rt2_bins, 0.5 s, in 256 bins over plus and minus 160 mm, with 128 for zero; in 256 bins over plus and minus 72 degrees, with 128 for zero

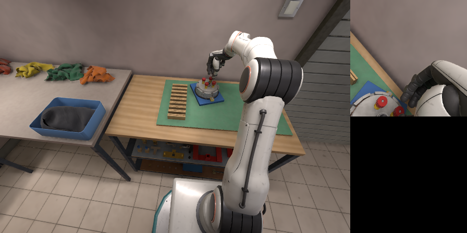R 820 -13 918, 2 -1 -100, 96 26 2, 23, tips 21 44 177, 34 88 178, 9 89 178, -14 57 93, -30 56 84. Base. Head 5 52. Camera 17 163 1465, 61 5 -79, 9 -100 0

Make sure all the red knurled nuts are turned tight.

0 129 128 128 128 128 185 211 128 128 128 128 128 128 128 128 128 128 128 128 128 128 128 128 128 128 128 128
